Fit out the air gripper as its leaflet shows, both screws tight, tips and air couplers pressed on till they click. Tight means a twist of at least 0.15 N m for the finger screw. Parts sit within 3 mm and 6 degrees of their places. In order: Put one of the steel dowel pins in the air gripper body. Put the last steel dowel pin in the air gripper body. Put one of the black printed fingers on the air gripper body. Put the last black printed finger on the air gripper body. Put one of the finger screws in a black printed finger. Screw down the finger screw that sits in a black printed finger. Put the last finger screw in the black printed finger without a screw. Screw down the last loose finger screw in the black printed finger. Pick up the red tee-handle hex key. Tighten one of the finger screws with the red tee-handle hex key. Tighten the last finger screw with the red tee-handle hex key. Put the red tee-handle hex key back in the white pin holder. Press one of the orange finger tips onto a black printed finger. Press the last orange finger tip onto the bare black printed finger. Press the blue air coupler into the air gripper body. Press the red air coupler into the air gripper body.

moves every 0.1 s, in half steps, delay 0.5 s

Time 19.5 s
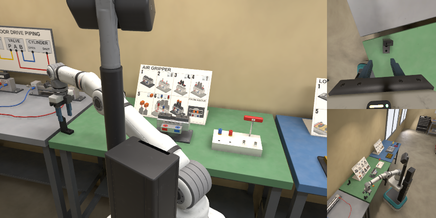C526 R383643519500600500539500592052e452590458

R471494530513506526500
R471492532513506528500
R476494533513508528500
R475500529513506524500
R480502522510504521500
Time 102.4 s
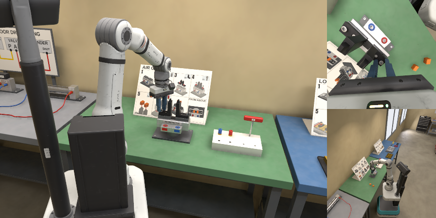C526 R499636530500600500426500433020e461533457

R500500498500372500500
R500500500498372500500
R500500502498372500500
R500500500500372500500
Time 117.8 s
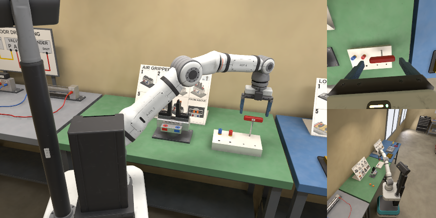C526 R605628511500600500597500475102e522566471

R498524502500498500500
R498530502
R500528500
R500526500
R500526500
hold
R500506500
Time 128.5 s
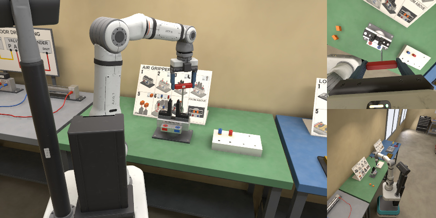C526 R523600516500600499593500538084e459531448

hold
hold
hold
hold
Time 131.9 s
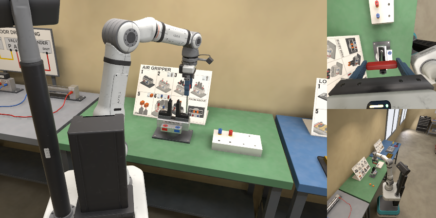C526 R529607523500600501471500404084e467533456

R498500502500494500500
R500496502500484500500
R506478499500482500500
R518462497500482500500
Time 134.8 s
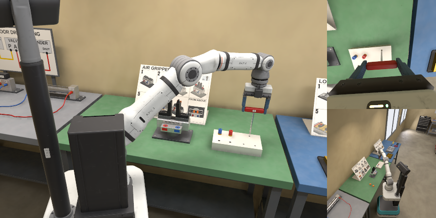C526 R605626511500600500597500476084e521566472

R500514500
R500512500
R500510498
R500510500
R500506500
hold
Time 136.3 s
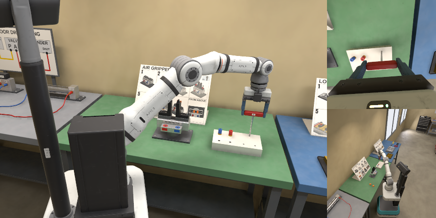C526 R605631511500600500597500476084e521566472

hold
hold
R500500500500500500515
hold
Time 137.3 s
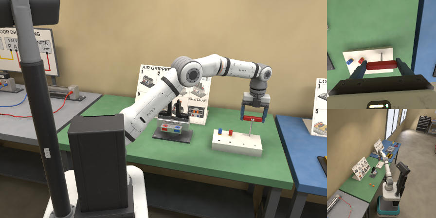C526 R605637511500600500597500476085e522567472

R498476500
R496454499500498500460
R479444496502492500460
R456452494502486500460
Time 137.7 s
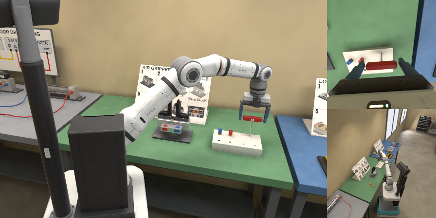C526 R605637511500600500597500476099e522567472

R429466493502478500460
R409482491504470501466
R396496489506464501500
R390502490506462501500
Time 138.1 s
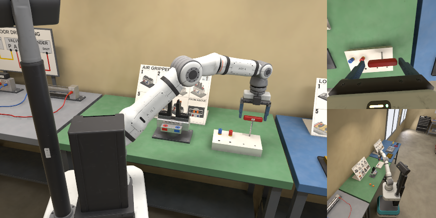C526 R605633511500600500597500476099e521566472

R385504493504458501500
R385508493504456501500
R387510493507454503500
R387512495507452503500
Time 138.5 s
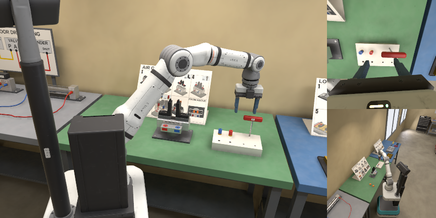C526 R592626510500600502600500491066e510554468

R387512497507450505500
R386514499507448505500
R385514497507448505500
R386516499505446505500
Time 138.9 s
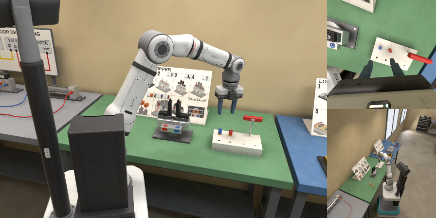C526 R569627508499600506598500519050e492542462

R386518499505446507500
R386518501504446509500
R386518501504446509500
R384518501503444507500
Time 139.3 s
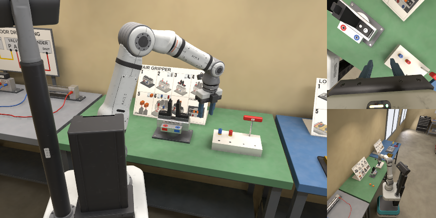C526 R546630507495599510585500552050e477535456

R384520501503446507500
R387520503504446509500
R387522503502446510500
R387524505500448510500
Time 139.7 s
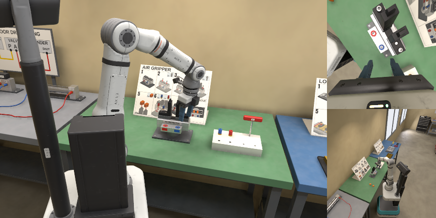C526 R522634506487599510560500580050e465532450

R387524505500450508500
R387524507500452508500
R387526507500454508500
R390528508500456508500
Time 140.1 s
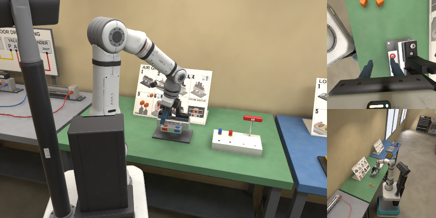C526 R499638506480598506525500597050e457531446

R390532510500458508500
R392534512498460509500
R396540511497464507500
R407542511497468507500
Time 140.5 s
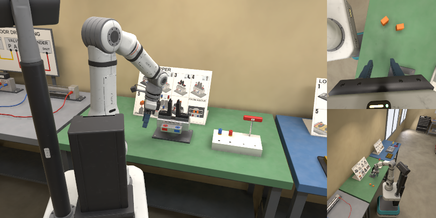C526 R476643506474597497490500599050e454531444

R431542511499476504500
R457536510501484504500
R481522506
R493510503
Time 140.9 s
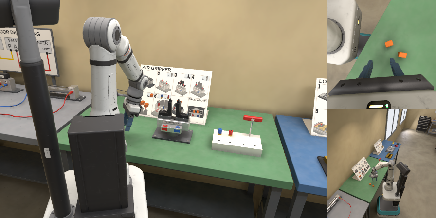C526 R454649508472595487460500592050e454531448

hold
hold
hold
hold
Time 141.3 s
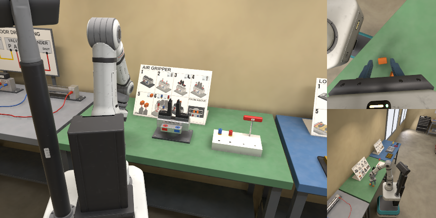C526 R440658509473594481444500583050e453533459

hold
R504514499500492500500
R506530499500486500500
R506538499
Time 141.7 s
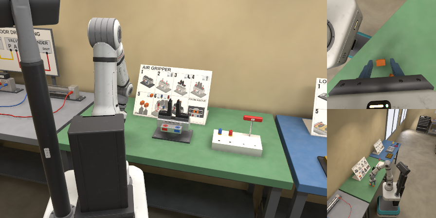C526 R439659510472594481443500582050e453533461

R502534500
R500520498
hold
R500500500
hold
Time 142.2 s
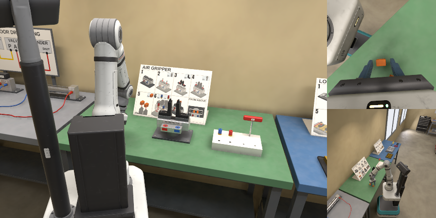C526 R439663510473594479439500579050e453534464

R500500500500500500460
R500500500500500500460
R500500500500500500460
R500500500500500500460
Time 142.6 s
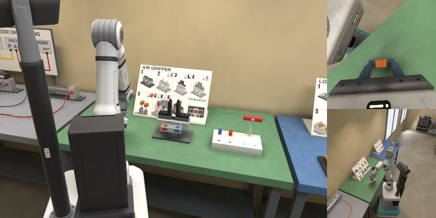C526 R439666509473594479438500579050e453535468

R500500500500500500463
hold
hold
hold
R504474501500502500500
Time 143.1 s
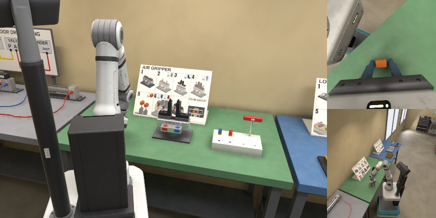C526 R440666509473594479438500579037e453535469

R511448502500506500500
R529422505500514500500
R548410507498520500500
R568406514498524500500
R578412514500528498500
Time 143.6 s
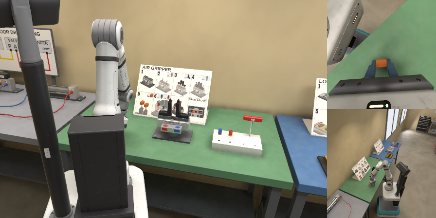C526 R440666509473594480438500579030e453535469

R584418515500530498500
R588422516498532498500
R593426517498534500500
R595428519498534500500
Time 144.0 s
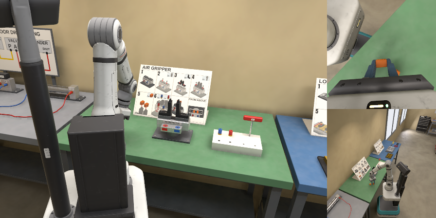C526 R445653511471594482446499584030e454532456

R597432520500534500500
R599436520500536498500
R603442519500536498500
R605446519500534498500
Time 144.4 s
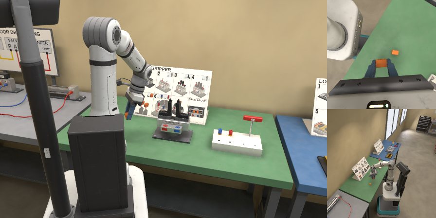C526 R461635514468594488464500593030e454531446

R608452521500530500500
R610458522500530500500
R608476523500526500500
R599496520500522500500
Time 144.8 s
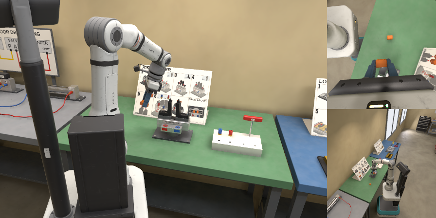C526 R480621518466594496488500599030e456531447

R572518513500516500500
R542532508500512498500
R517526503
R504512501
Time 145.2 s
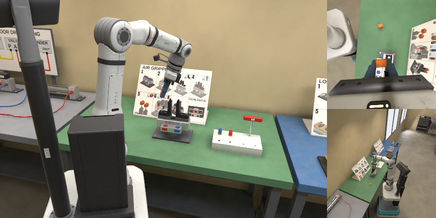C526 R502611522466594504510500599030e463532452

R500502500500500500500
hold
hold
hold
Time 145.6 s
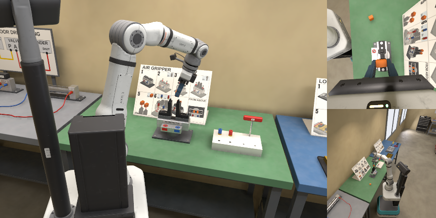C526 R517613525467594508523500597030e472535459

hold
R500506500500504500500
R500512500500506500500
R500514500500506500500
R500512502
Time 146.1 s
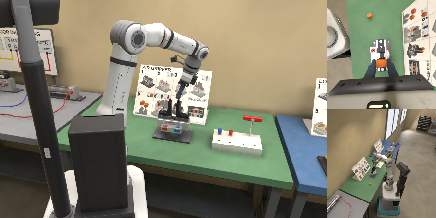C526 R518614525467594508524500597030e473535459

R500512500
R500512500
hold
hold
hold
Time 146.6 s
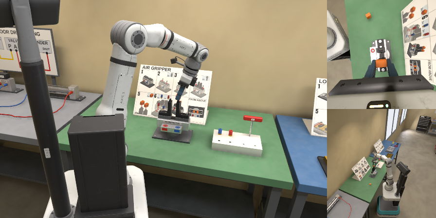C526 R518616525467594509527500596030e473535459

R498508500
R498514500
R498518500
R498520500
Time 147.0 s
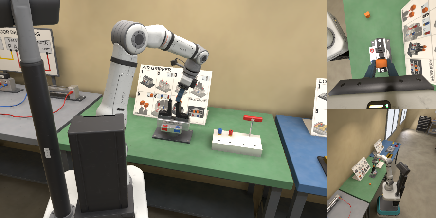C526 R518618525467594509527500596030e473535459

hold
hold
R498506500
R498502500
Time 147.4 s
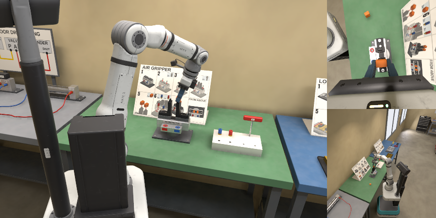C526 R518619525468594509527500596030e473535460

R498500500
R498496500
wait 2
R498496500500500500514
hold
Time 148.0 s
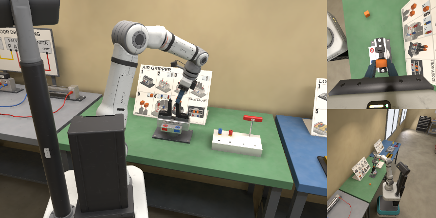C526 R518620525467594509527500596030e473535460

hold
hold
hold
hold
R500476500
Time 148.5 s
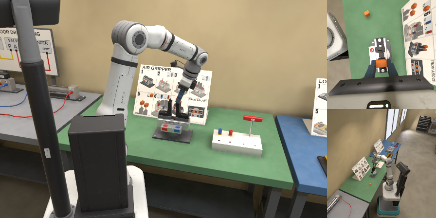C526 R518620525468594509527500596034e473535460

R496452501500506500506
R478442502500522498500
R456452504499538496500
R432478507497556493500
R414504508495570493500
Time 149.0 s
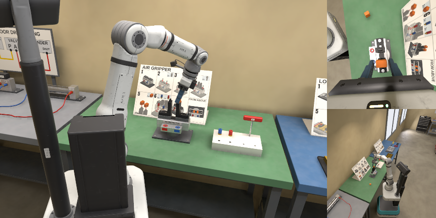C526 R518619525468594509527500596044e473535460

R404528508493582493500
R403540506492592491500
R409546505491594494500
R417548503491594496500
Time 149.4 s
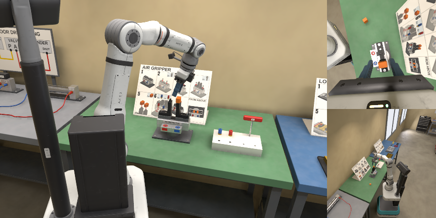C526 R514610526470595513540500592050e467533455

R423550504489592498500
R425550504488592500500
R425552502490592502500
R423558500491594504500
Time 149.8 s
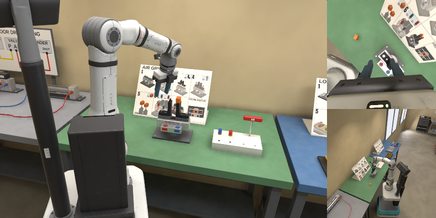C526 R496614527486597520582500557050e454531442

R420562499489596506500
R417568501490598510500
R415576502492600512500
R417584501494596511500
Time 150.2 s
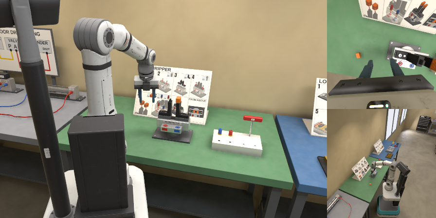C526 R479624528501599517600499495050e451531437

R423588502496586511500
R439580501498568509500
R462564501500548508500
R482540499499528506500
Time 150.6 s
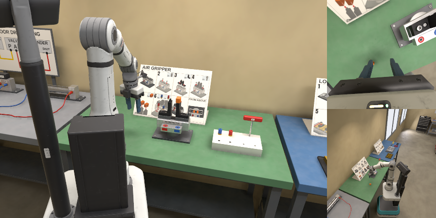C526 R463637527506600506576499435050e452531445

R496518501501512504500
R500504500
hold
R500500500500500500500
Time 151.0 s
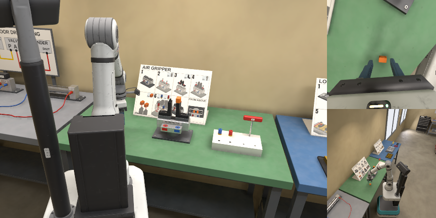C526 R448654528502600500526500404050e451533459

hold
hold
R503508493
R504516487
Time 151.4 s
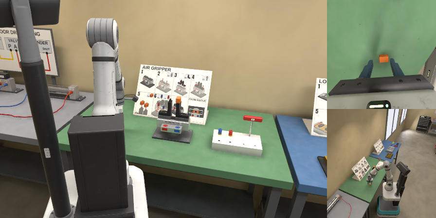C526 R446659528500600500514500401050e450534463

R504524487
R501526494
R500528500
R500524500
R500516500
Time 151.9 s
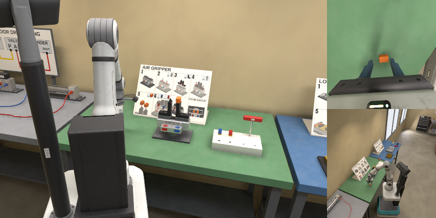C526 R446660527500600500514500401050e451534464

hold
hold
hold
R500498500500500500460
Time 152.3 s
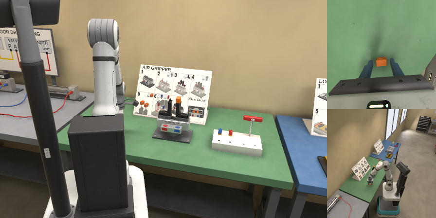C526 R446665526500600500514500401050e450535467

R500498500500500500460
R500500500500500500460
R500500500500500500461
hold
hold
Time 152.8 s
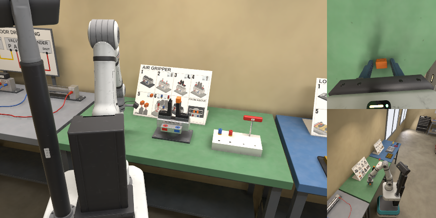C526 R446667526500600500514500401050e450535469

hold
hold
R504478499500502500500
R508454500
